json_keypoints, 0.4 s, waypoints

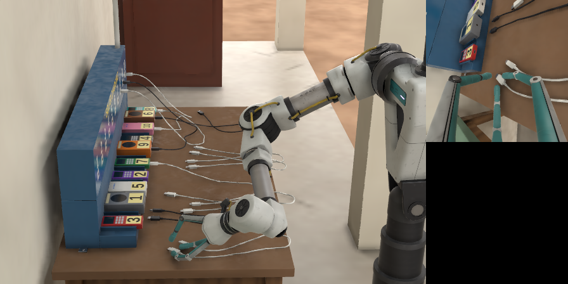R 620 -37 24, 64 -49 -60, -48 36 -80, 28, tips 0 -21 200, 17 10 200, -18 10 199. Base. Camera 652 1595 1052, -7 -91 -40, -100 8 0
{"arm": {"points": [543.2, 21.8, 96.1, 631.0, -45.5, 43.6, 608.1, -27.9, 4.9], "thumb": [0.0, -20.8, 199.6], "index": [17.5, 10.4, 199.6], "middle": [-17.6, 10.5, 199.3]}, "base": [0.0, 0.0, 0.000]}

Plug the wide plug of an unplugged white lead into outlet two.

{"arm": {"points": [543.6, 21.5, 86.7, 631.5, -45.6, 34.2, 608.5, -28.0, -4.5], "index": [17.5, 10.5, 199.5], "middle": [-17.6, 10.6, 199.3]}}
